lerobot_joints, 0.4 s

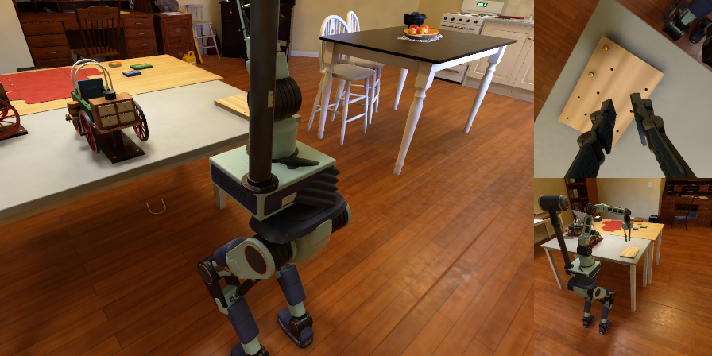R joints -2 23 -48 91 18 73 -97, 432 -268 1021, 1 1 -100, -75 66 -1, 24. Torso joints 270. Base. Camera -563 545 1320, 63 -56 -54, -65 -76 3
{"j1.pos": -2.3, "j2.pos": 22.7, "j3.pos": -47.9, "j4.pos": 91.4, "j5.pos": 18.2, "j6.pos": 73.4, "j7.pos": -97.1, "grip.pos": 17, "t1.pos": 270.1, "forward.pos": 0.0, "left.pos": 0.0, "turn_left.pos": 0.0}

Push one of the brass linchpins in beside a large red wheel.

{"j1.pos": 11.1, "j2.pos": 28.0, "j3.pos": -41.5, "j4.pos": 93.7, "j5.pos": 20.0, "j6.pos": 66.1, "j7.pos": -125.2, "grip.pos": 18, "t1.pos": 270.2, "forward.pos": 0.0, "left.pos": 0.1, "turn_left.pos": 0.0}
